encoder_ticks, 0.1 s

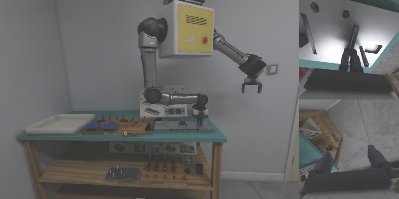R joints -54 0 72 113 51 -90 -11, -119 -560 1038, 1 0 -100, -76 -65 -1, 94. L joints 2 3 -109 90 1 -87 75, -60 -78 857, 0 0 -100, -55 -83 0, 8. Torso joints 760. Base. Camera -714 638 1228, 87 -45 -20, -47 -88 -4
1434,2047,2869,3337,2624,1021,1919,94,2069,2087,812,3074,2055,1062,2901,8,760,0,0,2048

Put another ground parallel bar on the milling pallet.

1434,2048,2869,3337,2625,1021,1919,94,2069,2087,812,3074,2055,1062,2901,23,760,0,0,2048
